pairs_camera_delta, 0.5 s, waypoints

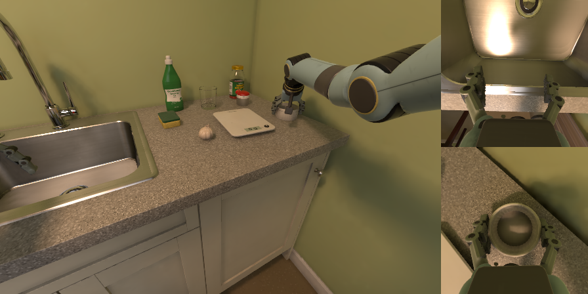R 279 -151 758, 17 41 90, 95 15 -26, 88. L -468 71 371, 0 85 53, 88 -25 40, 104. Camera 1208, 0 -85 -53

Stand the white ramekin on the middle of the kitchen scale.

R: position x=+0 y=+0 z=-1 rotation rx=+0.5 ry=+0.0 rz=+0.0 grip=-10 | L: position x=+0 y=+0 z=+0
